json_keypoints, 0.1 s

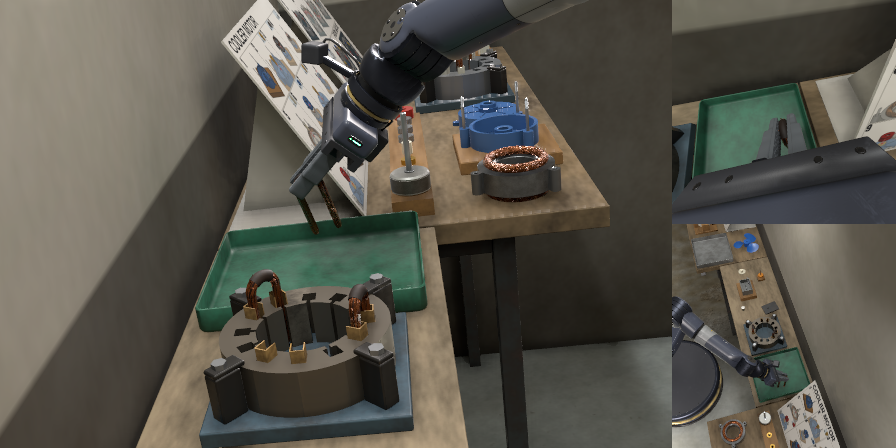R 767 -87 102, 67 26 -70, 52 -84 19, 12. Camera 134 687 446, 56 -74 -37, -82 -56 -14
{"arm": {"points": [686.6, -118.2, 186.2, 758.4, -74.2, 99.2, 774.7, -100.5, 105.1]}}

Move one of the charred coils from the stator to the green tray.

{"arm": {"points": [695.6, -118.6, 166.0, 766.9, -74.9, 78.7, 782.4, -99.5, 84.0]}}
